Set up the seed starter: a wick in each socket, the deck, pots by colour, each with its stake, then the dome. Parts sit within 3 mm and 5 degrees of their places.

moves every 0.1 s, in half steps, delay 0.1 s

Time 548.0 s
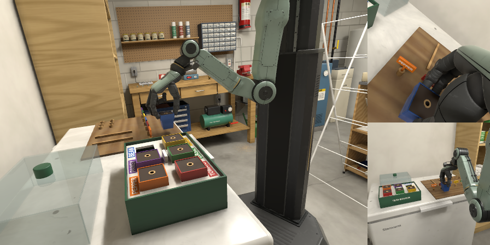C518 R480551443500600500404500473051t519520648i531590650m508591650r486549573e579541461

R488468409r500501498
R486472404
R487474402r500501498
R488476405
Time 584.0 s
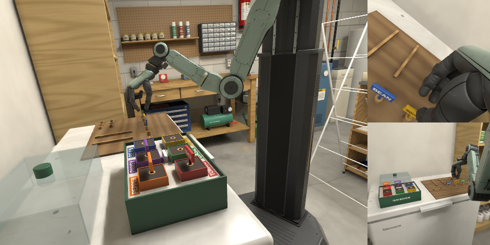C518 R450550477500600499404500471018t519538649i531574650m508575650r486548580e551534472

R486514561
R492514532
R497508512
hold
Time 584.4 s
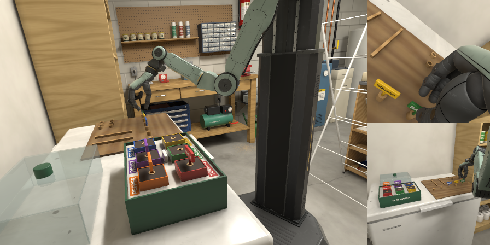C518 R447554491500600500404500472018t519538649i531574650m508575650r486548580e548532477

R500500500500500500500
hold
R500504500t500502500i500498500m500499500
R501522498t500506500i500495500m500495500
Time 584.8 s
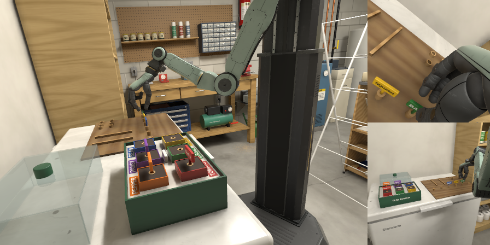C518 R447554492500600500404500472018t519538649i531574650m508575650r486548580e548532477

R503538499i500495500
R503528499t500505500i500494500m500495500
R500510500t500505500i500494500m500495500
Rt500505500i500494500m500495500
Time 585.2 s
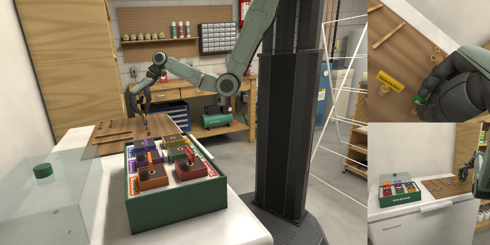C518 R447559491500600500404500472007t519543649i531569650m508570650r486548580e550533476

Rt500500499i499498500m500498500
Rt500505498i499498499m500499499r500500499
R500500500r500500497
R500494500t501507499i500498499m500498499r500500496
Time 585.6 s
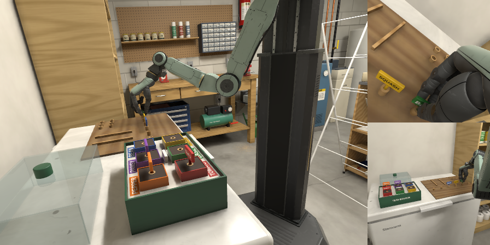C518 R447560491500600500404500472003t519544649i531566650m508567650r486548580e550533476

R500484500t501506499r500500496
R500468500t501505499i499497499r500501497
R502454496
R507444484
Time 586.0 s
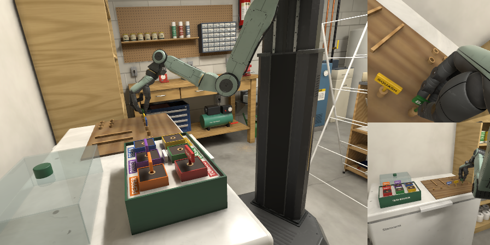C518 R447556491500600500404500472002t519545649i531566650m509568650r486548575e549533477

R513444466
R523454438
R533466412
R537478398
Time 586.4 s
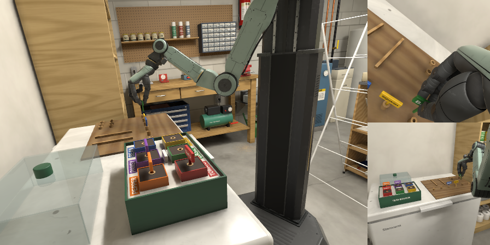C518 R450545484499600500404499472002t519545649i531566650m509568650r486549574e548532475

R538488396
R538492396
R540494397
R540496395
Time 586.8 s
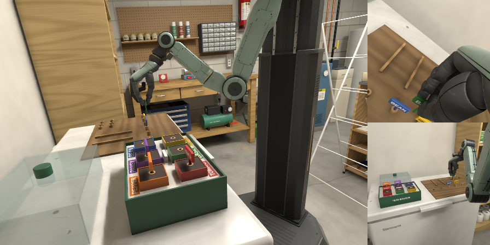C518 R458541461499600500404500472002t519545649i531566650m509568650r486549574e554536466

R539494395498498499500
R538494396
R540496397
R540494397
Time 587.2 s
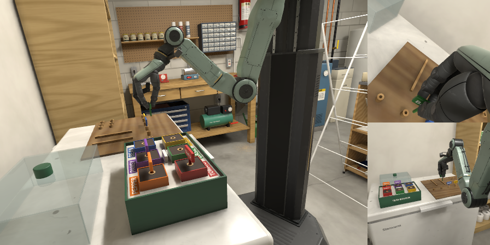C518 R467540438500600500404500472002t519545649i531566650m509568650r486549574e560538459

R538494396
R538494396
R538494396
R538494396
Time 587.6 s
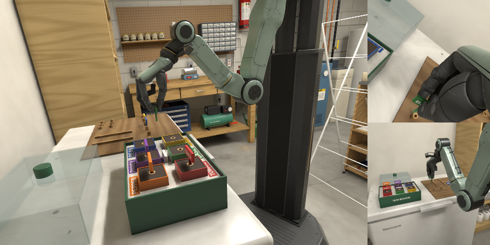C518 R476538415500600500404500472002t519545649i531566650m509568650r486549574e563538452

R540494395
R540494395
R538494396
R538496396
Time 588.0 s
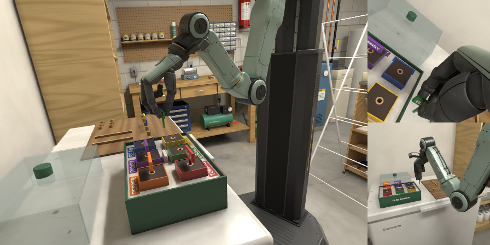C518 R484537392499600500404500472002t519545649i531566650m509568650r486549574e564537444

R538496396
R537496403
R534500414500498500500
R523504440
